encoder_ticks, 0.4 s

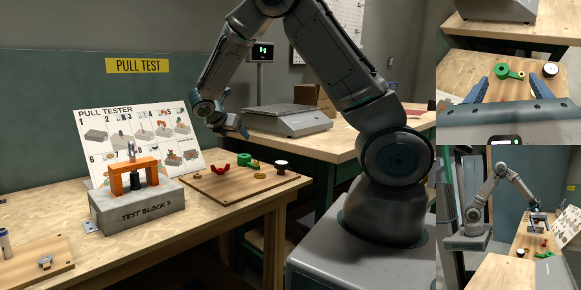R joints -20 29 -20 111 -57 57 -51, 541 -145 149, 5 -81 -58, -100 -6 0, 78. Torso joints 462. Base. Camera -7 603 355, 62 -74 -25, -77 -64 -2
1818,2383,1822,3308,1400,2698,1464,78,462,0,0,2048

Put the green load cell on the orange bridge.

1812,2338,1719,3501,932,2408,1672,78,462,0,0,2048
